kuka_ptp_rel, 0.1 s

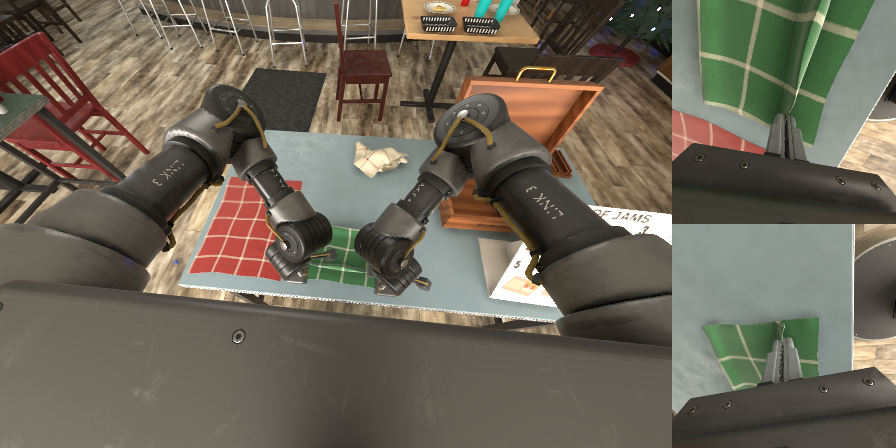R joints 85 -8 -133 130 -72 -42 140, 327 -101 23, 28 0 -96, -96 1 -28, 2. L joints 83 -1 -131 131 -75 -44 135, 337 120 23, 29 0 -96, -96 0 -29, 2. Torso joints 780. Base. Head 6 60. Camera 116 6 658, 49 5 -87, 10 -100 0

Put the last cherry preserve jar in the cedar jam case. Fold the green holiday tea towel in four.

R: PTP_REL {A1 -0.16, A2 -0.15, A3 -0.18, A4 0.01, A5 -0.12, A6 -0.38, A7 0.36}
R: GRIP(2.8)
L: PTP_REL {A1 -0.13, A2 0.09, A3 -0.09, A4 -0.03, A5 0.03, A6 -0.17, A7 -0.08}
L: GRIP(3.7)
